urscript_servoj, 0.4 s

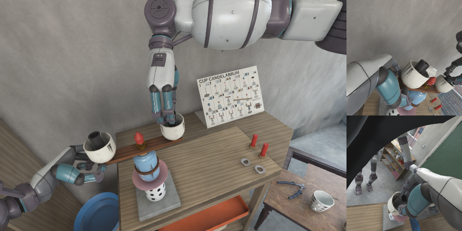R joints 111 29 -90 75 132 -91 -82, 694 -39 396, -3 0 -100, -66 75 2, 34, tips 21 31 153, 34 85 154, 9 85 154. L joints 47 29 -9 88 93 -72 22, 749 165 291, -25 -89 -37, -96 27 -1, 19, tips 24 -30 134, 25 -84 136, 9 -55 78. Torso joints 534. Camera 374 142 652, 69 -41 -59, -57 -82 -10
servoj([1.9352, 0.4986, -1.5628, 1.3175, 2.3119, -1.5923, -1.4248]) # right
rq_move(182) # right
set_thumb([0.021, 0.031, 0.153]) # right
set_index([0.034, 0.085, 0.154]) # right
set_middle([0.009, 0.085, 0.154]) # right
servoj([0.8122, 0.5058, -0.1575, 1.5383, 1.6148, -1.2496, 0.3807]) # left
rq_move(213) # left
set_thumb([0.024, -0.030, 0.134]) # left
set_index([0.025, -0.084, 0.136]) # left
set_middle([0.009, -0.055, 0.078]) # left
set_torso([0.534])

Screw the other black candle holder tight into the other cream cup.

servoj([1.9355, 0.3846, -1.5709, 1.1954, 2.3017, -1.8553, -1.7578]) # right
rq_move(183) # right
set_thumb([0.021, 0.030, 0.153]) # right
set_index([0.034, 0.084, 0.154]) # right
servoj([0.8129, 0.5053, -0.1580, 1.5390, 1.6148, -1.2498, 0.3816]) # left
rq_move(245) # left
set_thumb([0.025, -0.039, 0.130]) # left
set_index([0.028, -0.073, 0.131]) # left
